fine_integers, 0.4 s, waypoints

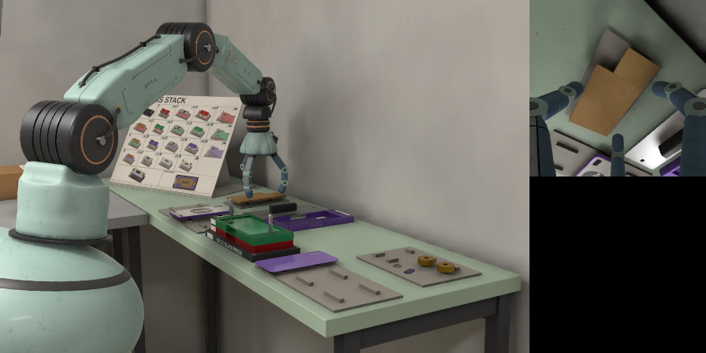R 623 142 40, 0 0 -100, -28 -96 0, 97, tips 0 -56 146, 49 28 147, -49 28 147. Base. Camera -693 -953 374, 76 62 -17, 63 -78 -2
62328,14204,4025,31065,-4509,-15,9682,0,-5635,14641,4892,2835,14693,-4873,2828,14654,0,0,0

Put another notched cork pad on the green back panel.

62353,14325,2945,31025,-4780,-16,9642,0,-5608,14642,4916,2949,14708,-4846,2872,14665,-37,7,0
